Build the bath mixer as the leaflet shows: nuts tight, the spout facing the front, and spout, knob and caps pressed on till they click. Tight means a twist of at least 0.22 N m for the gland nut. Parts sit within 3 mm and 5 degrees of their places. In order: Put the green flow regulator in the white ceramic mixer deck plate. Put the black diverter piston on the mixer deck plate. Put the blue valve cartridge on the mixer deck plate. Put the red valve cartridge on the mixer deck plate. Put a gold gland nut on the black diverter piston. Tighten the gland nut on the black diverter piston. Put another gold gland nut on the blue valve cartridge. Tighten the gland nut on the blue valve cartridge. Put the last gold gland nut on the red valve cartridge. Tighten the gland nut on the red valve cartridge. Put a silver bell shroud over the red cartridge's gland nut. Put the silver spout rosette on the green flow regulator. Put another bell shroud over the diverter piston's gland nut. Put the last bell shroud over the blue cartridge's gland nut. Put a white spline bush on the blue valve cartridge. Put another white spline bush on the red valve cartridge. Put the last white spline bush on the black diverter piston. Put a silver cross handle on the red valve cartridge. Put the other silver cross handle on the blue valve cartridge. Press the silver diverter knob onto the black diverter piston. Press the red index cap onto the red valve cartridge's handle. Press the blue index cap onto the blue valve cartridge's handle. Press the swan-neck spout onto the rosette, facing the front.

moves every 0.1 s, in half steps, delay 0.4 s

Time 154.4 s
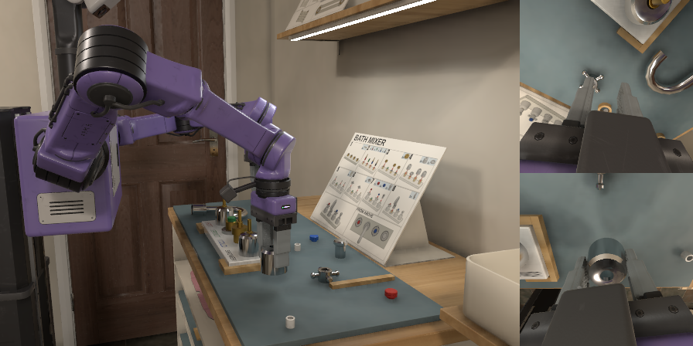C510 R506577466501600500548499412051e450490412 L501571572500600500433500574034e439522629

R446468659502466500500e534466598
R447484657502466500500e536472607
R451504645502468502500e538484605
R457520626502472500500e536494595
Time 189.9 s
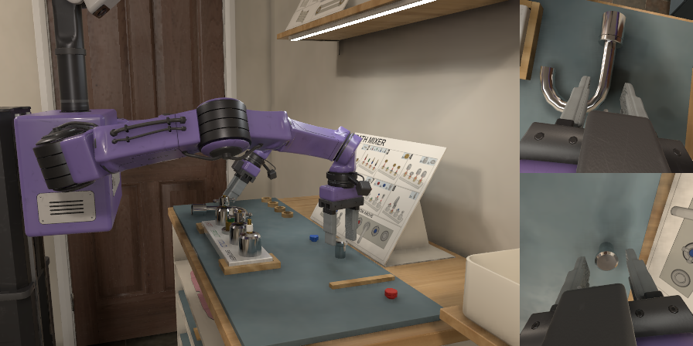C510 R547589508500600500585500553052e485517454 L475585607444582484472500596043e425531641

hold
hold
R500500500500500500460
R500500500500500500460
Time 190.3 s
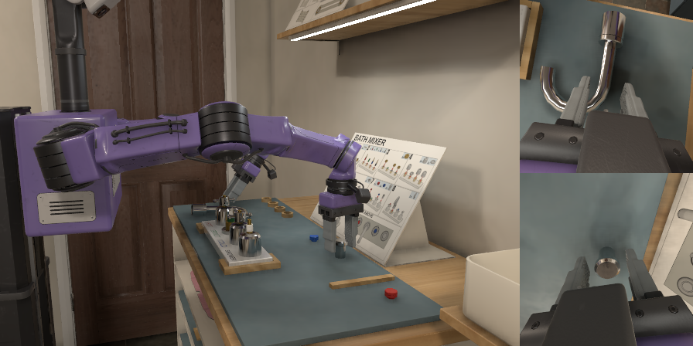C510 R546592508500600500585500553052e485518454 L475585607445582484472500596043e425531641

R500500500500500500466
R500500500
hold
hold
R498488500e499500494
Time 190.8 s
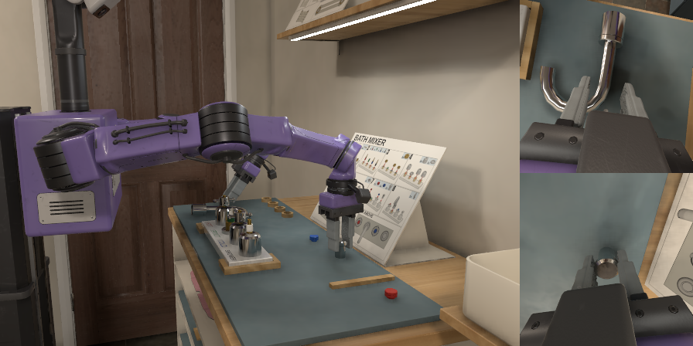C510 R546592508500600500585500553030e485519454 L475585607444582484472500596043e425531641

R492472498
R472450497
R447432491
R413418487
R387412482e462434415
R367414480
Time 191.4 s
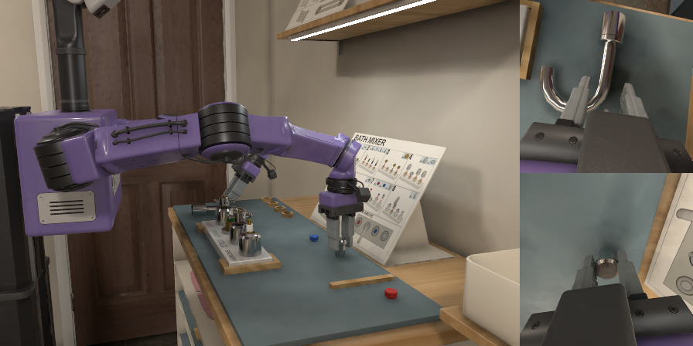C510 R546590508500600500585500553030e484517452 L475585607444582484472500596043e425531641

R358420478
R353428479
R351436479e443456426
R360452478e448470435
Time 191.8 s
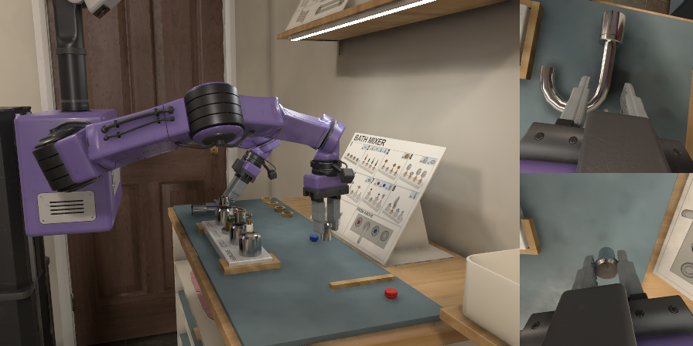C510 R530575505501600500585499553030e479506439 L475585607444581484472500596043e425531641

R375470481499500504500
R409492484
R443508491
R472512497
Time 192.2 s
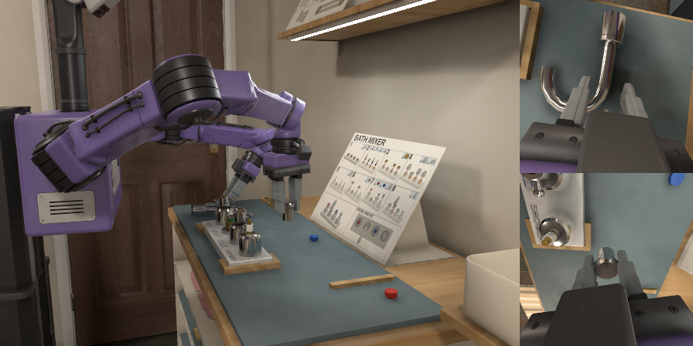C510 R509565502501600500585499553030e470498427 L475585607444581484472500596043e425531641

hold
hold
R498500500
hold
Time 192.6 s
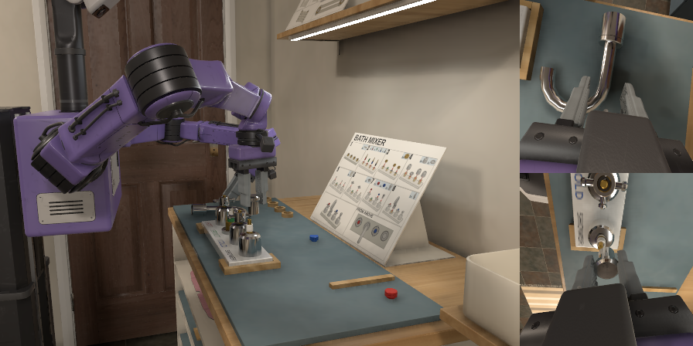C510 R495564500500600500585500553030e466497422 L475585607444582484472500596043e425531641

hold
R500506500
R500512502
R498518502
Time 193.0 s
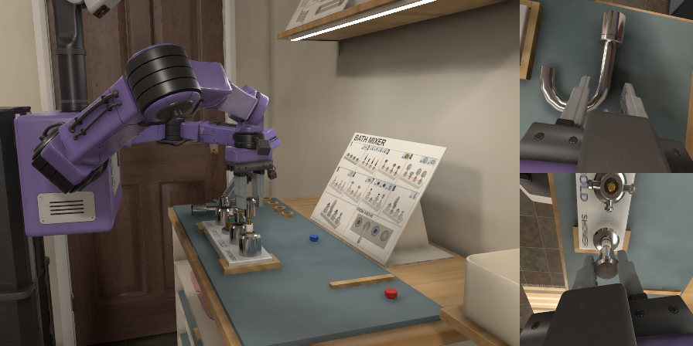C510 R494564500500600500585500553030e466497422 L475585607444582484472500596043e425531641

R498522500
R498524500
R500526500
R500526500
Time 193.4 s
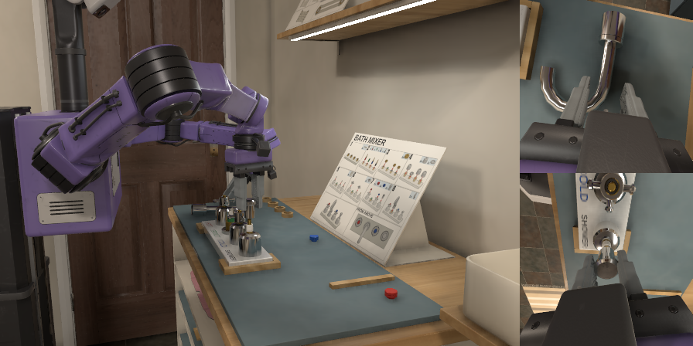C510 R494566500500600500585500553030e466498422 L475585607444582484472500596043e425531641

R500528500
R500528500
R500526500
R500522500
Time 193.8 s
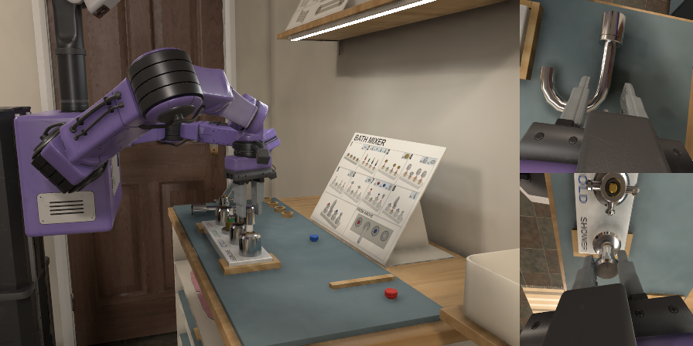C510 R494570500500600500585500553030e467499422 L475585607444582484472500596043e425531641

R500522500
R500524500
hold
R500516498e505512497
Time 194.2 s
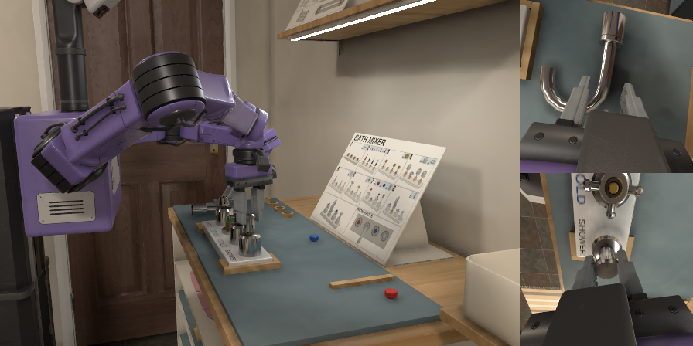C510 R494573500500600500585500553030e468500423 L474585607445582484472500596043e425531641

R500508498
R500502498
R500496498
R500494500
hold
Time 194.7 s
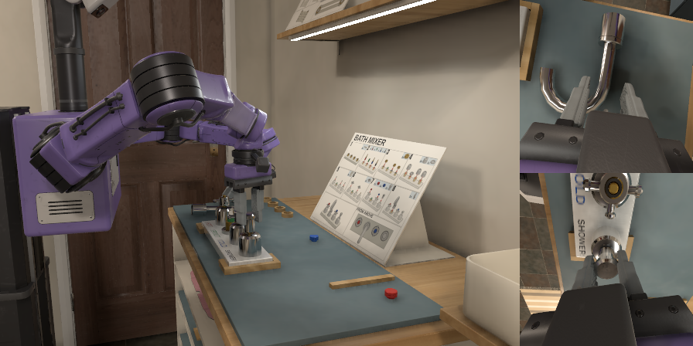C510 R494573500501600500585499553030e468501422 L474585607445582484472500596043e425531641

hold
hold
R500496500
R500500500500500502512
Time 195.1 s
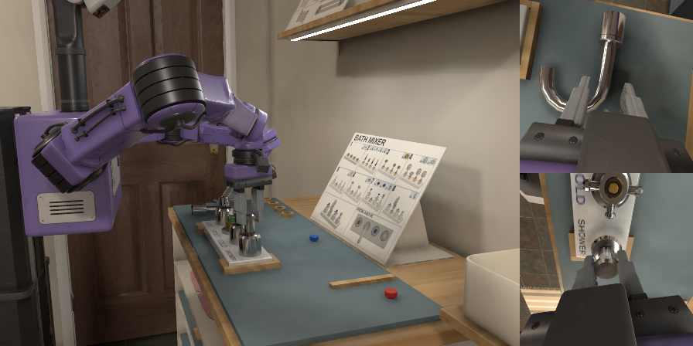C510 R494573500500600500585500553030e468501422 L475585607444582484472500596043e425531641

hold
hold
hold
R498500498
R498488498
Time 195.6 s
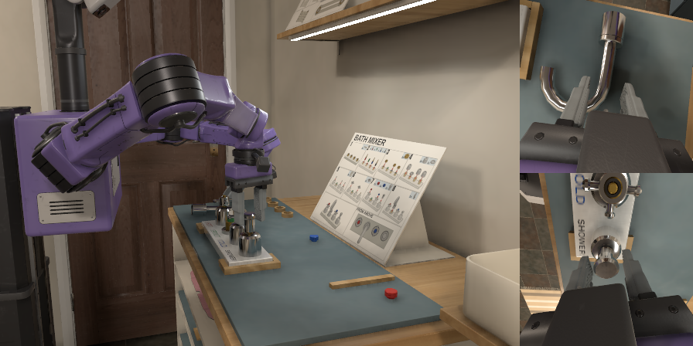C510 R494573500500600500585500553042e468501422 L475585607445582484472500596043e425531641

R500472498
R505444497500502500500
R514422491500504498500
R540420471500510500500e480484488
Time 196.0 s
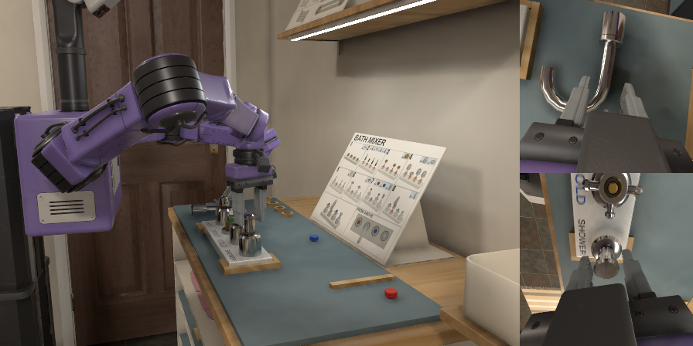C510 R494573500499600500585500553042e468500422 L475585607444582484472500596043e425531641

R571432451500516500500e485496483
R602464428500522500500e494514480
R623492414500526500500e501520484
R630518408500530500500e508528489
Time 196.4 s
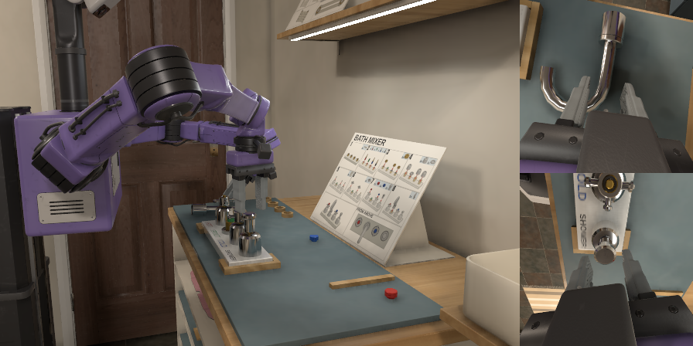C510 R496562499500600500586500552042e465497421 L475585607444582484472500596043e425531641

R633534406498530500500e517534497
R631548406498530500500
R628556407498530498500
R626566409498530498500
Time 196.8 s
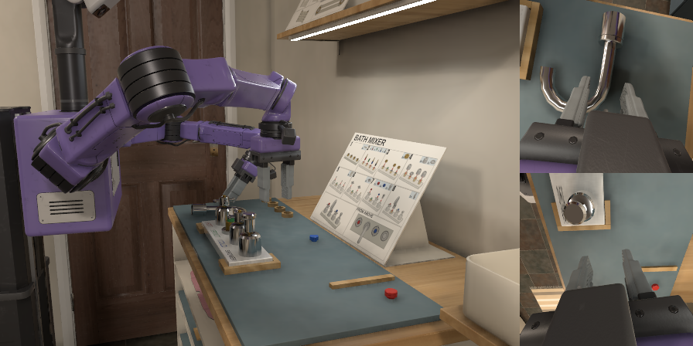C510 R514558486500600501592500540042e465500418 L475585607445582484472500596043e425531641

R624572410498528498500
R621582414498528498500
R616588419498526498500
R602590428498522498500
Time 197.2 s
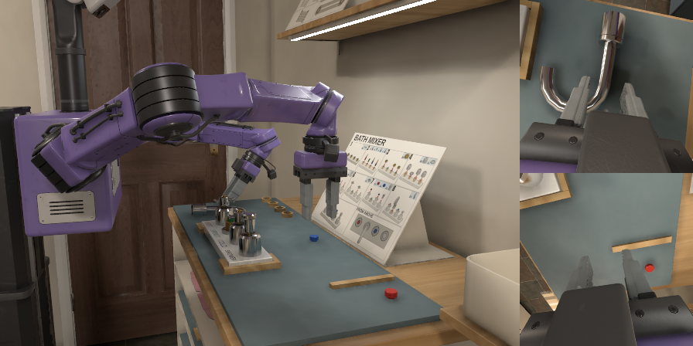C510 R537568470499600500598501522042e469505420 L475585607445582484472500596043e425531641

R583588441498518498500
R557574460501512496500
R533558478499508496500
R516534491
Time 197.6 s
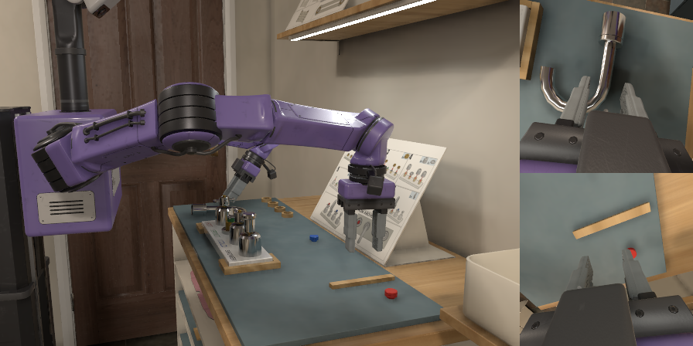C510 R554580458499600500600501509042e477513428 L475585607445582484472500596043e425531641

hold
hold
hold
hold
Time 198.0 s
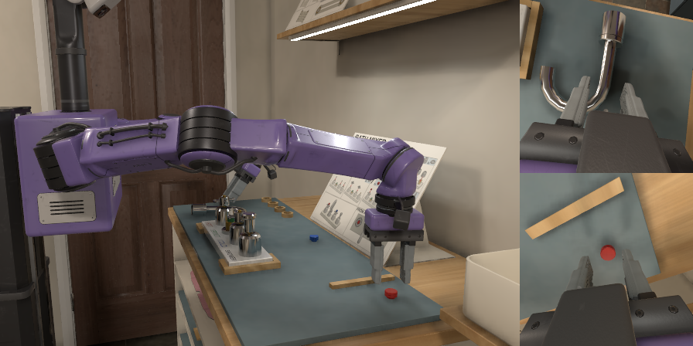C510 R561590453500600500600500503042e481520434 L475585607445582484472500596043e425531641

hold
R498508502502500500500
R497516504e501514496
R497524504
R498526502
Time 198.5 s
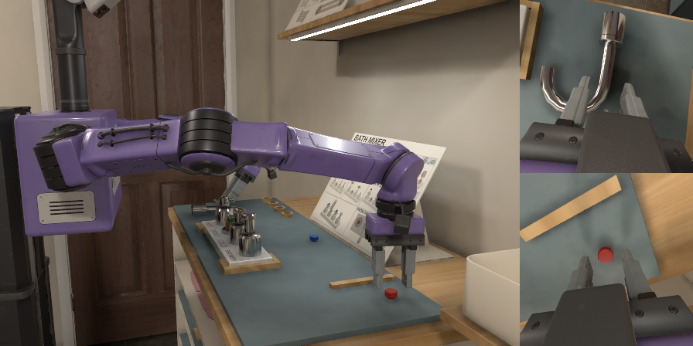C510 R561591453500600500600500503042e481520434 L475585607444582484472500596043e425531641

hold
R500510500
hold
hold
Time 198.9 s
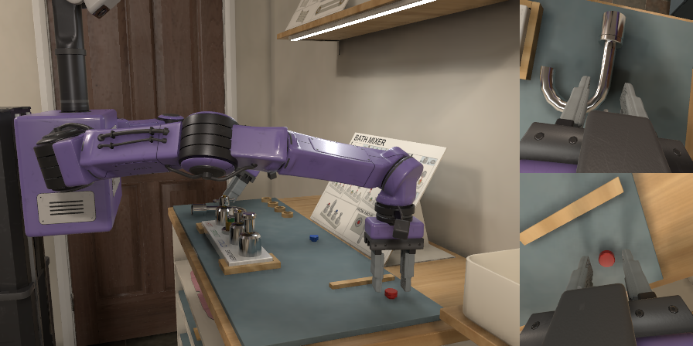C510 R561594454500600501600500503042e481522434 L475585607444582484472500596043e425531641

hold
R500500500500500500460
R498500500500500500460
R498500500500498500469
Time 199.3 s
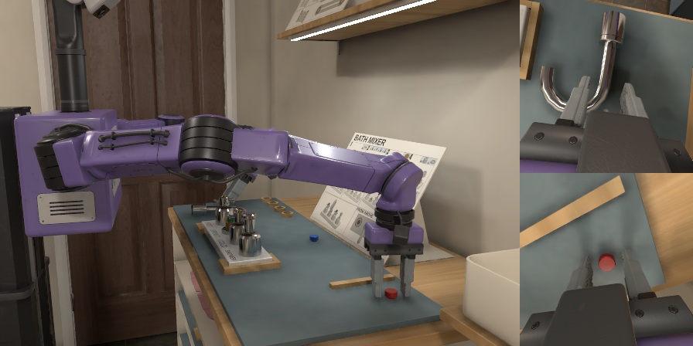C510 R561595453500600501600500503042e481523434 L475585607445582484472500596043e425531641

hold
hold
hold
R500488502
R495474507
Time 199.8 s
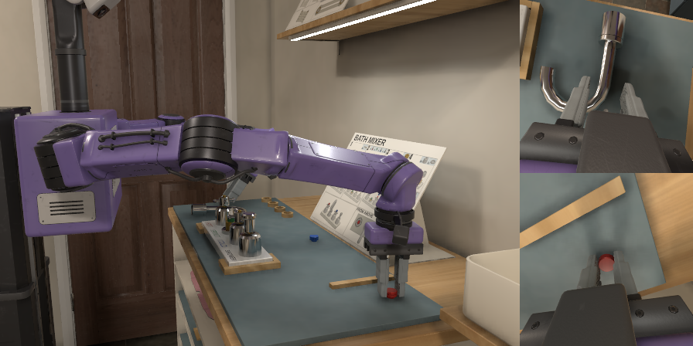C510 R561595453500600501600500504022e481523434 L475585607444582484472500596043e425531641

R478454526
R459442551
R435436581
R419436602e476446475
R406440616
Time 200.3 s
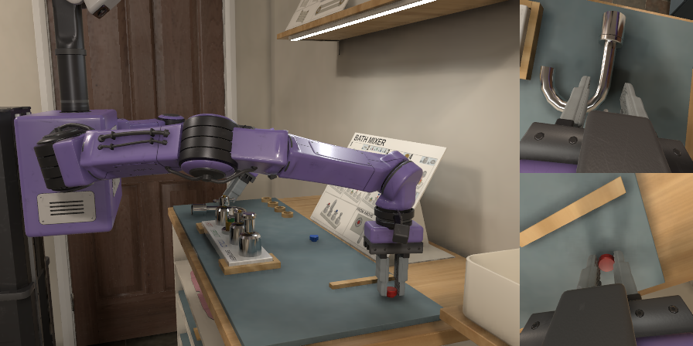C510 R561593454500600501600500504022e480521433 L475585607444582484472500596043e425531641

R402446623
R400452625
R398456627e490454518
R397460629e495456527
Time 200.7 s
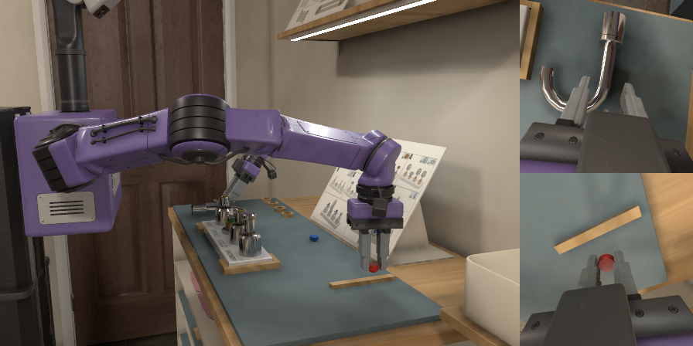C510 R551583466501600500600499504022e476512428 L475585607444582484472500596043e425531641

R397462629e499458538
R397464629e500454551
R397466629e501454559
R397468630e499456567
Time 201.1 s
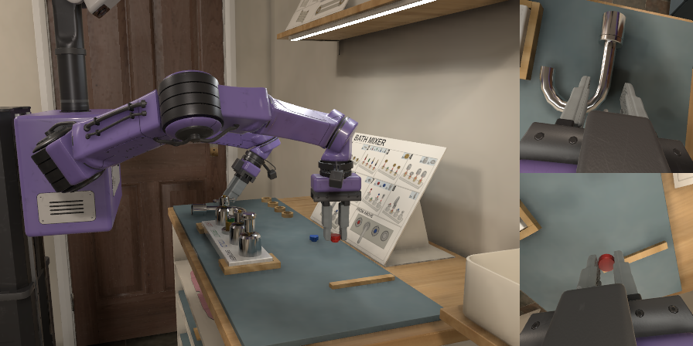C510 R535575486501600500600499504022e474504430 L475585607444582484472500596043e425531641

R395472630e499458575
R395476630e498462583
R395476630e494464591
R397480630e491468596
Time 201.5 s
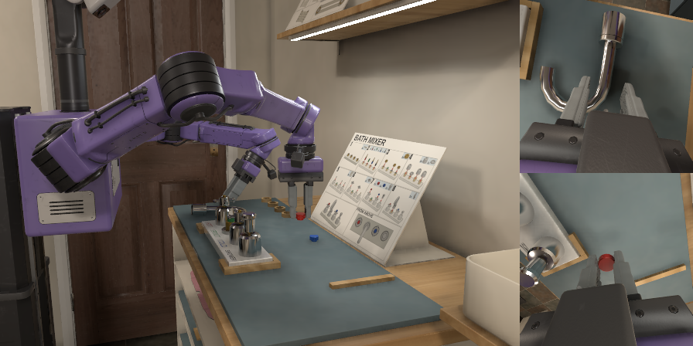C510 R516569510500600500600500504022e474496439 L475585607444582484472500596043e425531641

R397482630e488472602
R397488630e485478607
R397494629e480484610
R405506618e479494606
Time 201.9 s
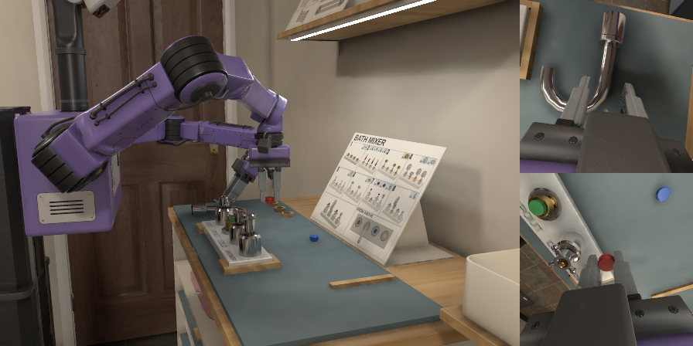C510 R502565528500600500600500504022e473490453 L475585607444582484472500596043e425531641

R419514602e479502594
R441524572e486508569
R464526546e493510544
R484520521e500508520
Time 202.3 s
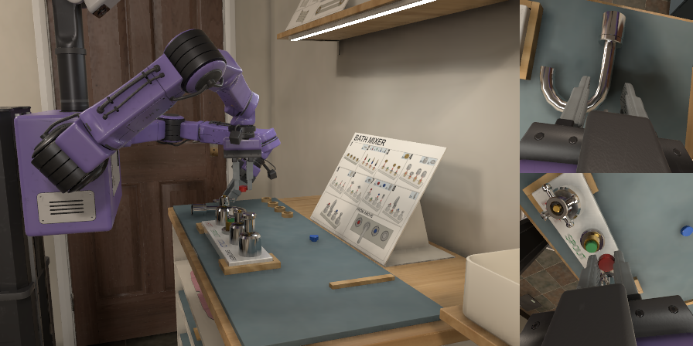C510 R483564551500600500600500504022e470487471 L475585607444582484472500596043e425531641

hold
hold
hold
R500506500
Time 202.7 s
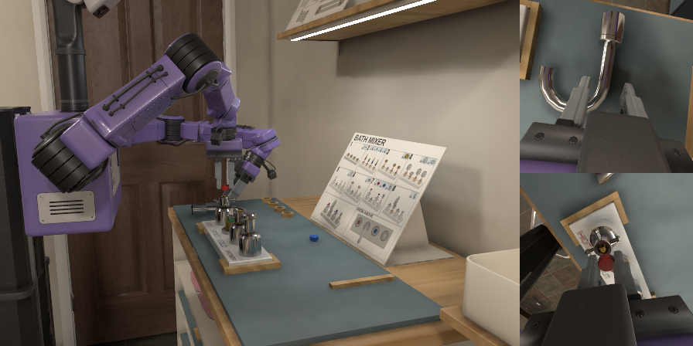C510 R475567561500600500600500504022e468488480 L475585608445582484472500596043e425531641

R500510500
R500516500
R500518500
R500520500
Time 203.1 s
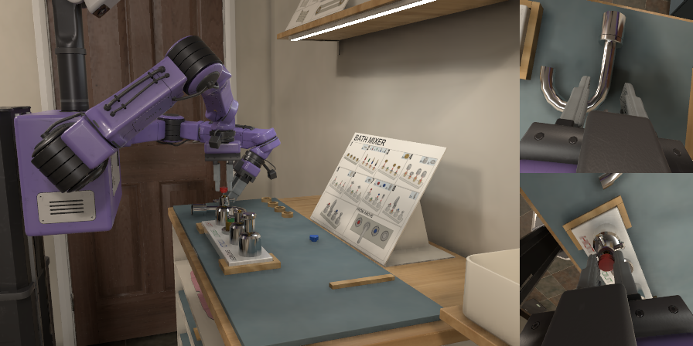C510 R475568561500600501600500504022e469488481 L475585607445582484472500596043e425531641

R500520500
R500520500
R500516498
R500518498
